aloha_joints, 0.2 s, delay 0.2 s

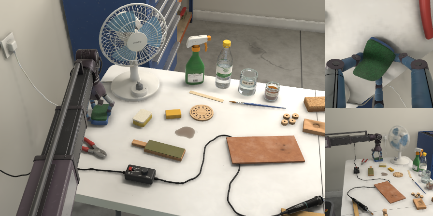R joints -15 175 179 0 -90 -85, 818 203 766, 0 0 -100, -18 98 0, 67, tips 0 -44 147, 34 20 146, -35 20 147. Torso joints 532. Camera -192 -345 1728, 73 21 -65, 25 -97 -2
[-0.259, 0.175, 0.179, -0.003, -1.570, -1.489, 0.47, 0.000, -0.044, 0.147, 0.034, 0.020, 0.146, -0.035, 0.020, 0.147, 0.532]

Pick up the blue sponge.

[-0.259, 0.175, 0.179, -0.002, -1.570, -1.489, 0.35, 0.000, -0.037, 0.146, 0.029, 0.017, 0.145, -0.029, 0.016, 0.146, 0.545]
